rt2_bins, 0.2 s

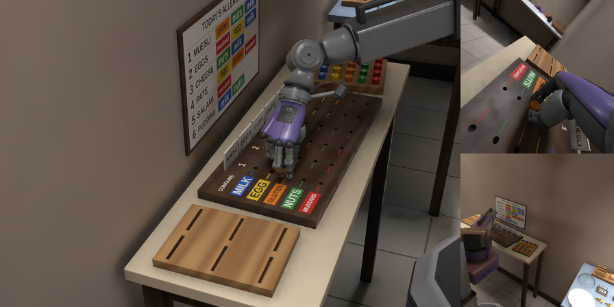R 570 520 37, -1 4 -100, 8 100 4, 20, tips 14 30 122, 24 64 123, 7 65 124, -7 28 65, -17 31 56. Base. Camera 278 1533 742, 32 -78 -54, -93 -37 -2

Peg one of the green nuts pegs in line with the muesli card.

0 128 128 135 128 128 128 155 129 124 127 128 134 128 128 132 127 128 129 132 128 129 134 128 128 128
